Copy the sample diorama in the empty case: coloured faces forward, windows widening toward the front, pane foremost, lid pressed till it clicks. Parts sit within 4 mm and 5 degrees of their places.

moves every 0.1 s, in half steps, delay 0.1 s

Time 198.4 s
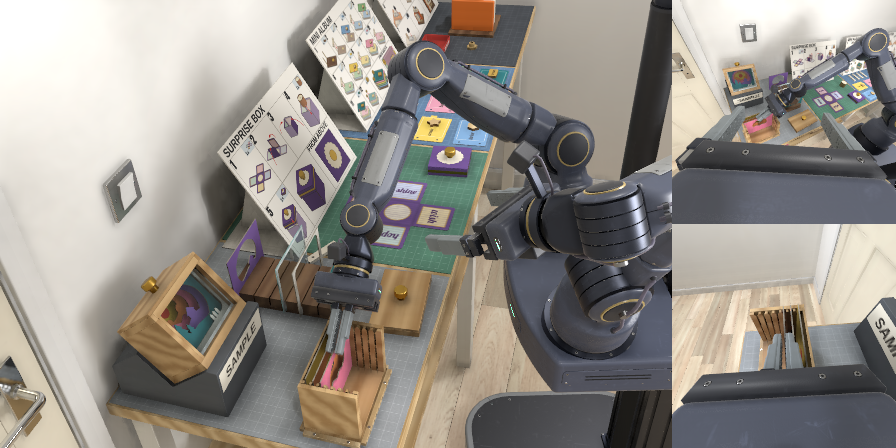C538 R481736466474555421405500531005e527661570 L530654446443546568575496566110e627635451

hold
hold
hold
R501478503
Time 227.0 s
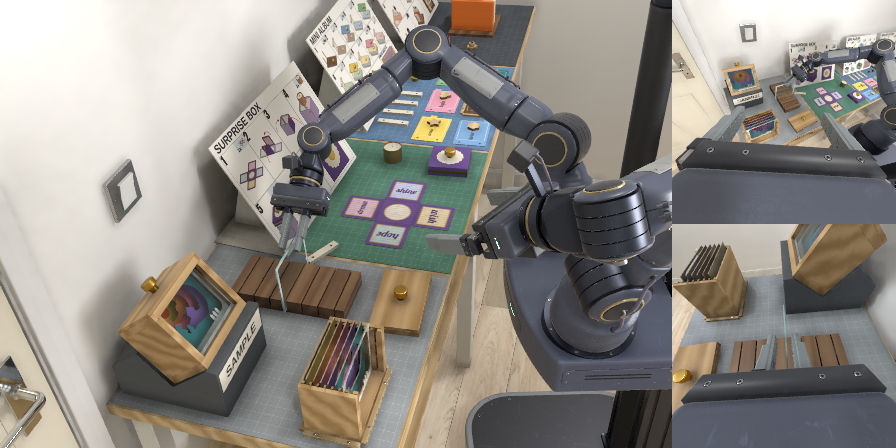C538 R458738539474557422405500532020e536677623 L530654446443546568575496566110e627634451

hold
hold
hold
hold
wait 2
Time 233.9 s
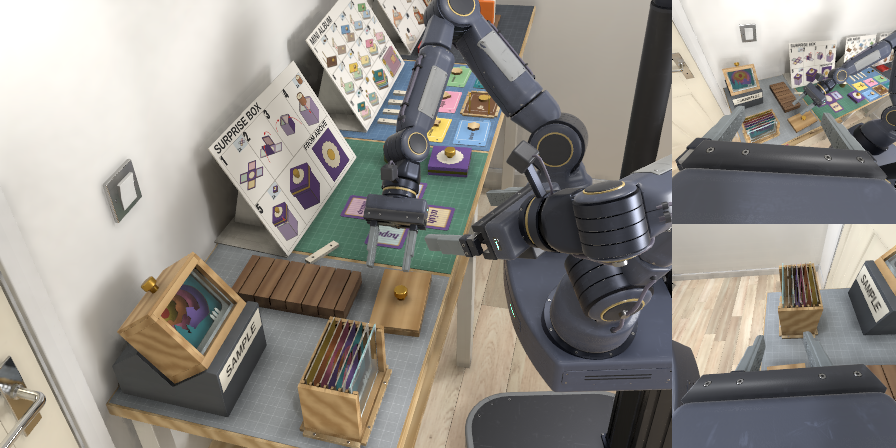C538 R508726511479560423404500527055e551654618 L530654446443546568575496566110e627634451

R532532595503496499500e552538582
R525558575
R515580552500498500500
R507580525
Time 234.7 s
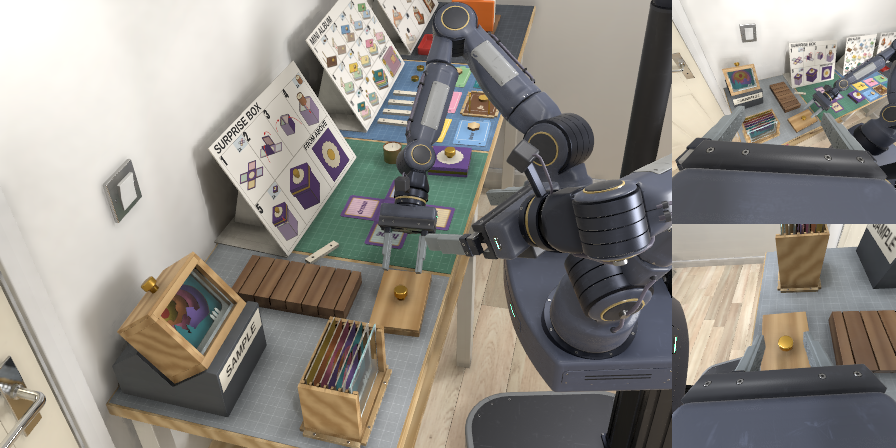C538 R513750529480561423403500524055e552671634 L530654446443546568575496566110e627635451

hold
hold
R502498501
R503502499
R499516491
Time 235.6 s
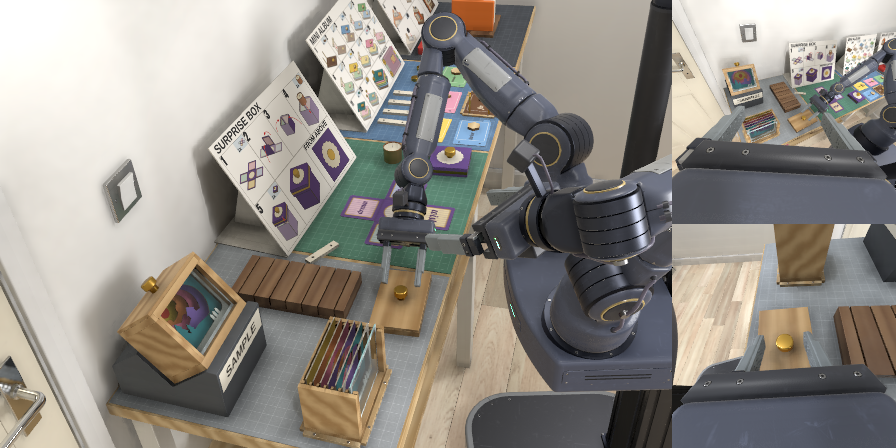C538 R512758525482561423403500524055e543677630 L530654446443546568575496566110e627635451

R499516491502500501500
hold
R501500498
hold
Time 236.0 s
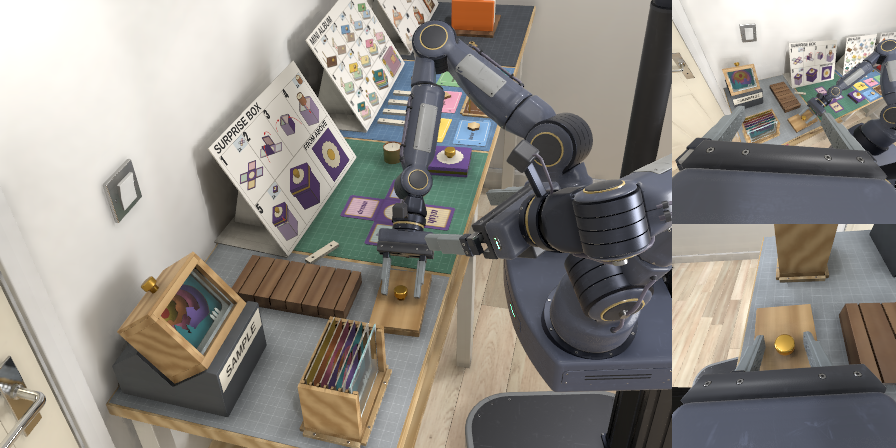C538 R512761524482562424403500523055e541677628 L530654446443546568575496566110e627635451

R502500501500500500460
R502500501500500500460
R502498501500500500460
R502498501500500500460
R502498501500500500462
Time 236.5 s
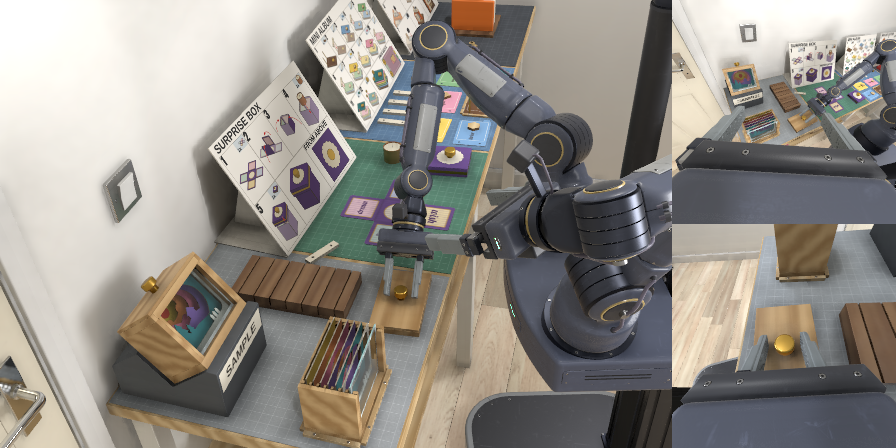C538 R512761524482562424403500524031e541677628 L530654446443546568575496566110e627635451

hold
hold
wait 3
R503468499
R502432501
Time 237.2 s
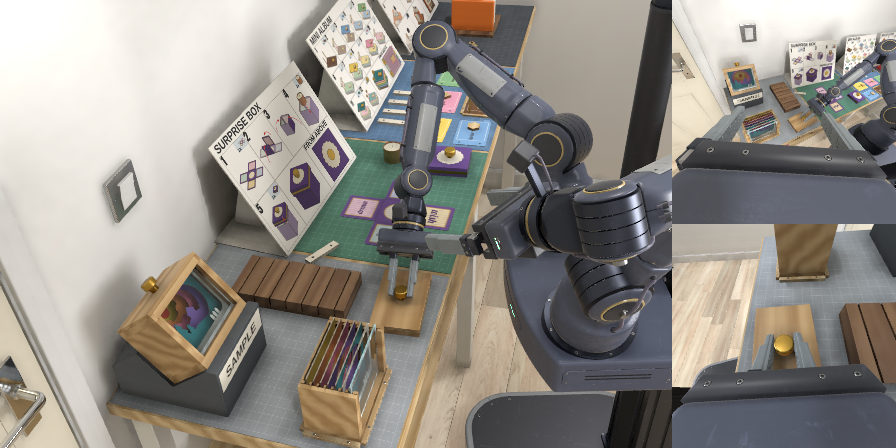C538 R512760524482562424403500524027e541677628 L530654446443546568575496566110e627635451

R502408501
R502394501e559436503
R501386498e564440503
R497390492e556446495
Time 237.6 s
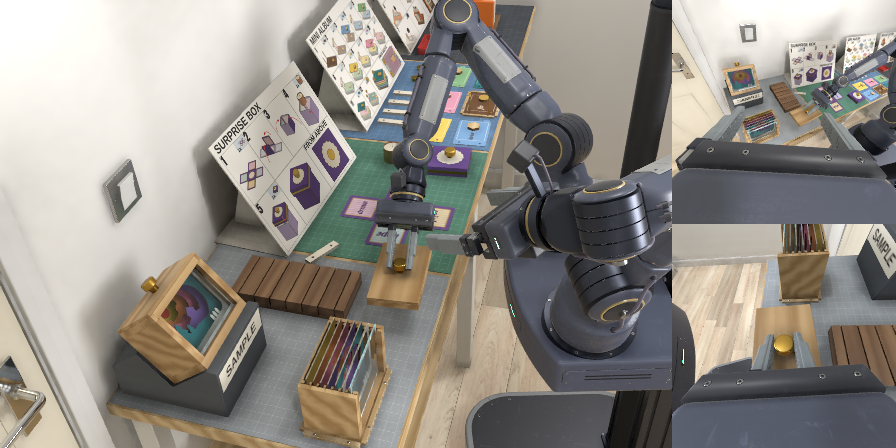C538 R512740524482562424403500524027e551664628 L530654446443546568575496566110e627635451

R486410466497502501500e522454472
R471430438e487462449
R459460416500502500500e454474429
R456488408500504500500e437486417
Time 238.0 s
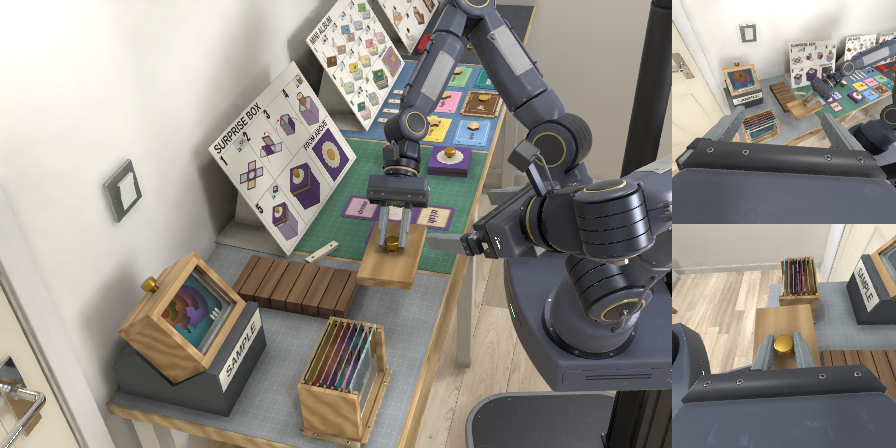C538 R508722515481562424403500525027e556653622 L530654446443546568575496566110e627635451

R453498400e434490408
R454500403499504502500e441494406
R452500402499506502500e447500402
R453500405500506500500e456504404
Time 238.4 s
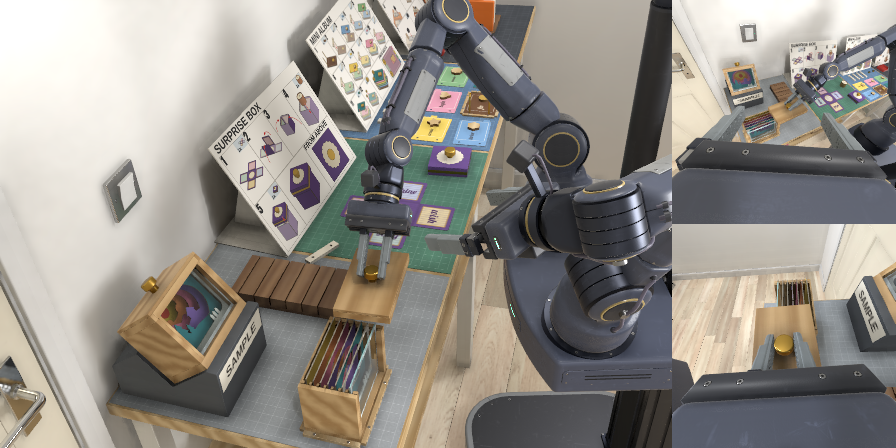C538 R496722490479562424404500528027e540651597 L530654446443546568575496566110e627634451

R455502405500504500500
R457502411499504502500
R463504422499504502500
R470508438499504502500
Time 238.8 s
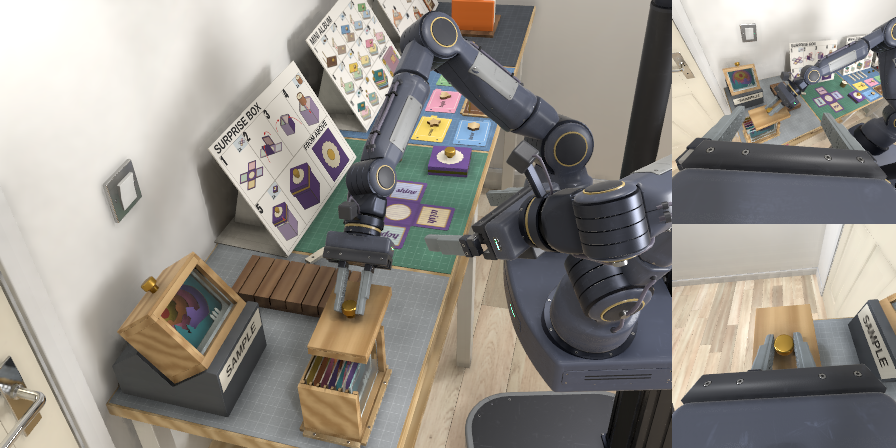C538 R486722470477562425405501530027e533653578 L530654446443546568575496566110e627634451

R481516462
R490518483
R495512496
hold
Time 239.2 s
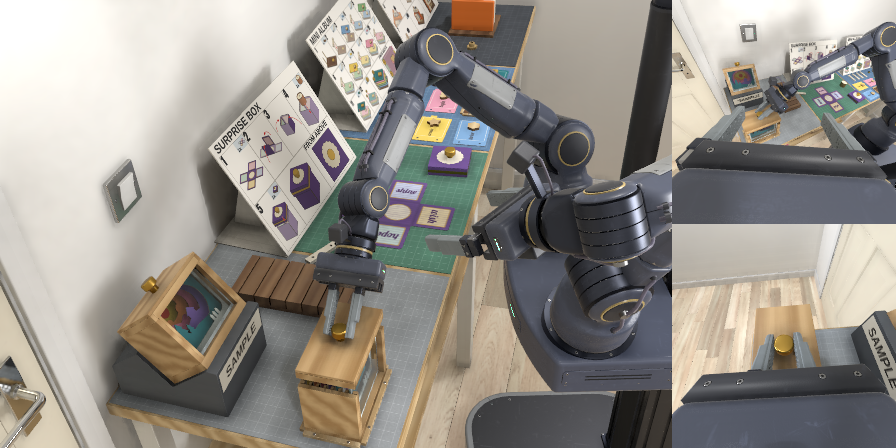C538 R483726464476562425405500531027e530656571 L530654446443546568575496566110e627634451

hold
hold
R503508503
R505518504
R503520503
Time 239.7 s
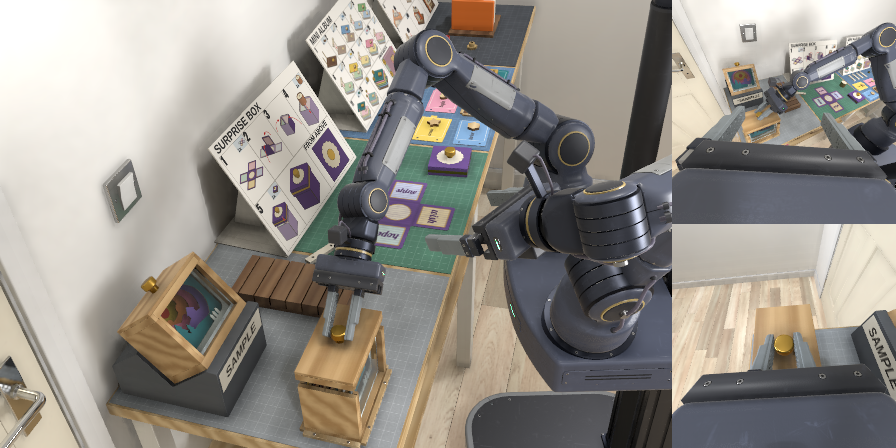C538 R483726464476562425405500531027e530657571 L530654446443546568575496566110e627634451

R503518503502500501500
R503514503
R501512503
R501518503
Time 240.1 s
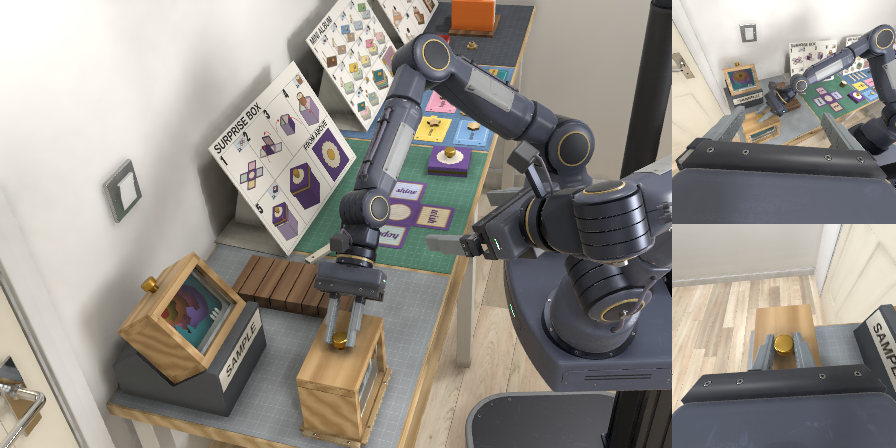C538 R483730464475562425405500531027e529658571 L530654446443546568575496566110e627634451

R503520503
R503514503
R503506503
R503500503
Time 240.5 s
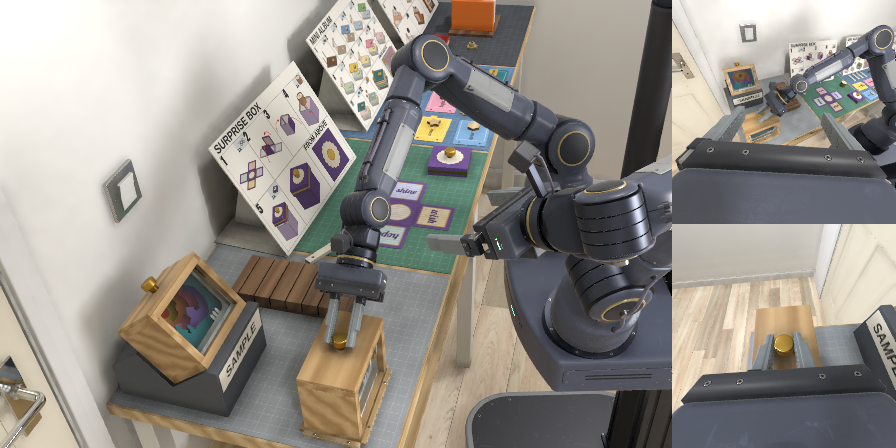C538 R483730464475561425405500531027e529658571 L530654446443546568575496566110e627634451

R503496503
R503494503
hold
hold
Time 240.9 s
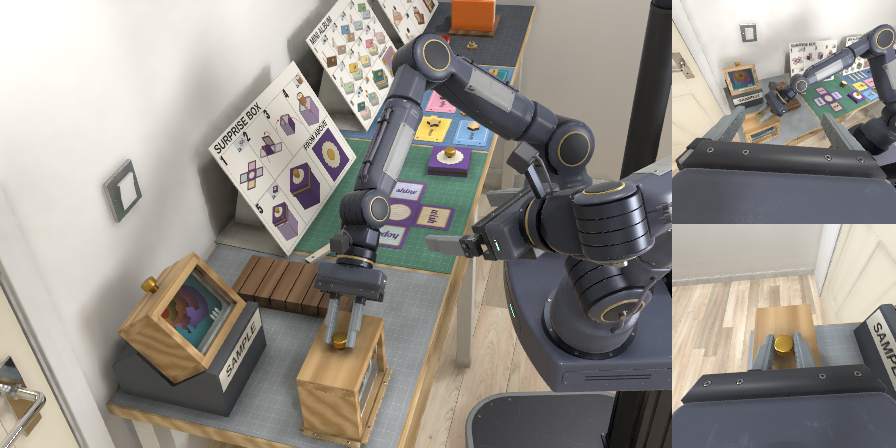C538 R484730465476562426405500531027e530658570 L530654446443546568575496566110e627634451

hold
R502496501498500499528
hold
hold
R502494505
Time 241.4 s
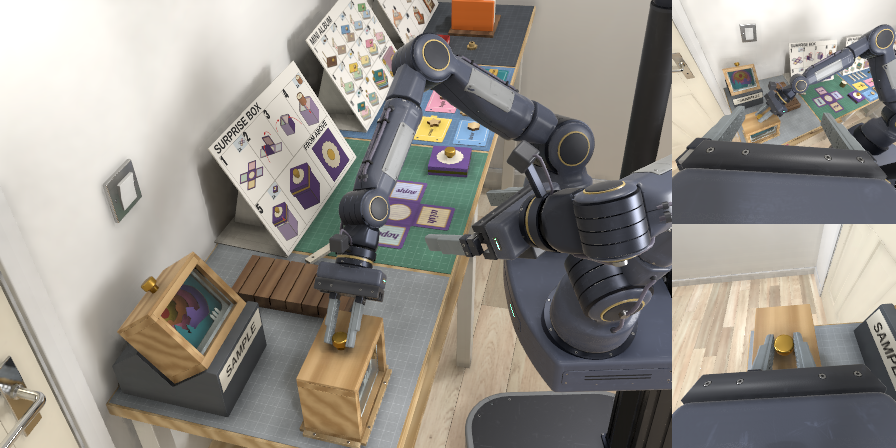C538 R483730465476562426405500531029e529658571 L530654446443546568575496566110e627634451

R509474521
R515456541
R523446564e534466564
R527448581e539468579
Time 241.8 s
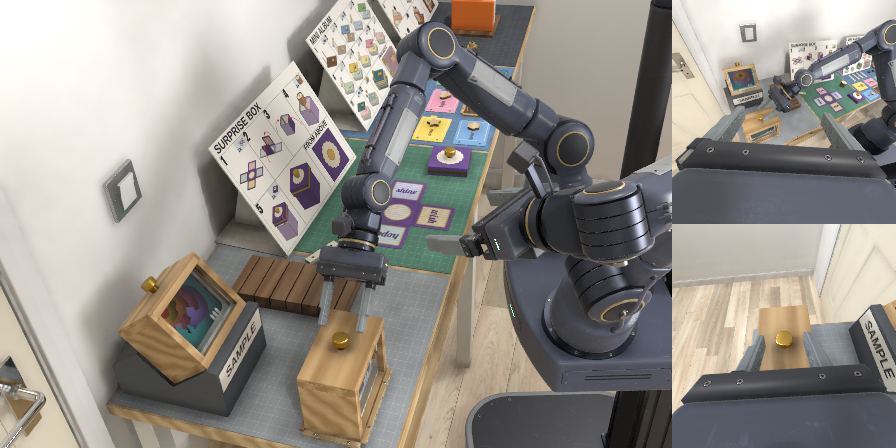C538 R486722473476562425405500531055e534652579 L530654446443546568575496566110e627634451

R530456588e543472585
R532466589e545478584
R530476580e541486573
R523482564e533492557
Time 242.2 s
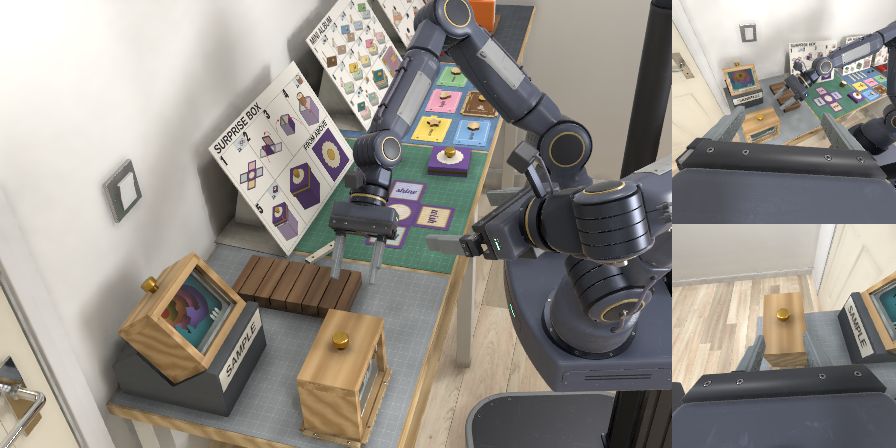C538 R492714491475562425405500531055e544647596 L530654446443546568575496566110e627634451

R516488546e526496541
R512492529e518500525
R507496514e510500513
R504498506e502500505
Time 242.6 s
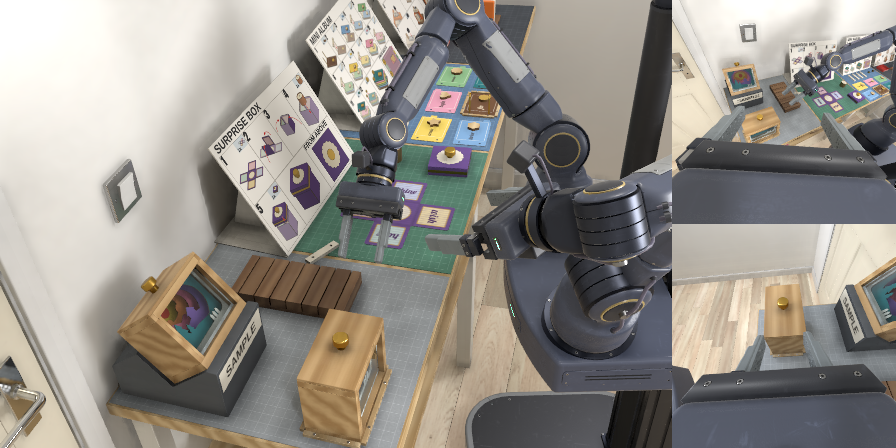C538 R494713498476562425405500531055e548647602 L530654446443546568575496566110e627635451

Re499500502
hold
hold
hold
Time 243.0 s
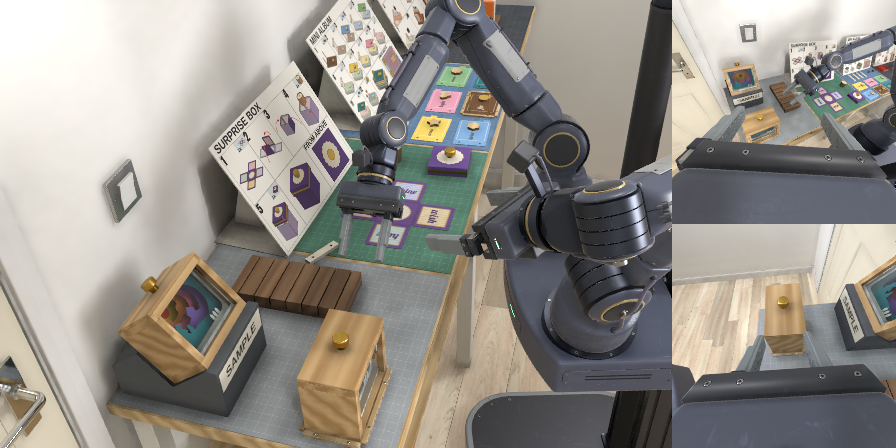C538 R494713498476562425405500531055e548647603 L530654446443546568575496566110e627635451

hold
hold
hold
hold
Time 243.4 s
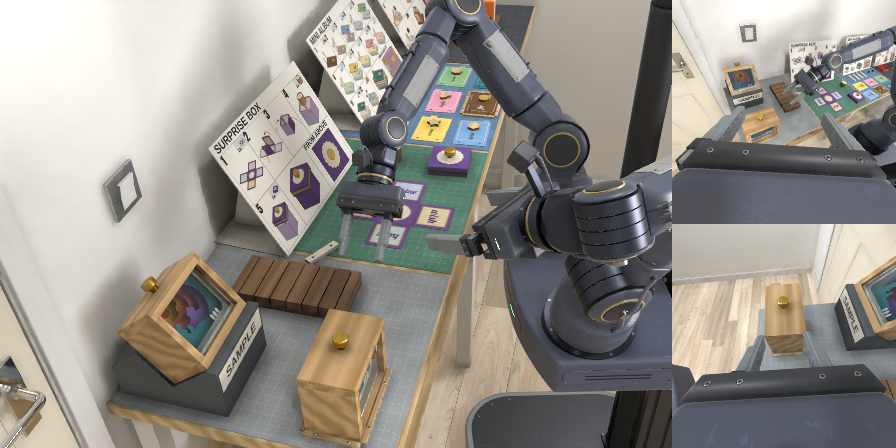C538 R494713498476562425405500531055e548647603 L530654446443546568575496566110e627635451

done
